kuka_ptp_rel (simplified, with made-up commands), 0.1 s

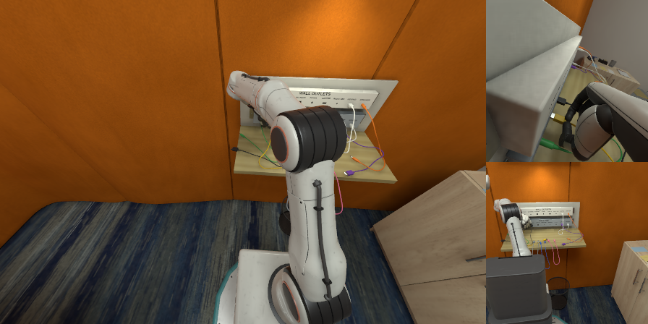R joints -21 27 79 -73 100 99, 702 61 930, 28 -7 -96, -10 -99 5, 0, tips 24 56 154, 26 77 156, 10 64 89, -15 61 79, -31 59 72. Torso joints 353. Base. Camera 20 162 1418, 67 4 -74, 7 -100 0

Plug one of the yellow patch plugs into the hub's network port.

PTP_REL {A1 0.03, A2 0.18, A3 -0.30, A4 -0.03, A5 0.09, A6 -0.14}
SET_thumb({thumb_x 0.2, thumb_y 2.3, thumb_z -1.4})
SET_index({index_x -0.2, index_y -3.1, index_z -1.5})
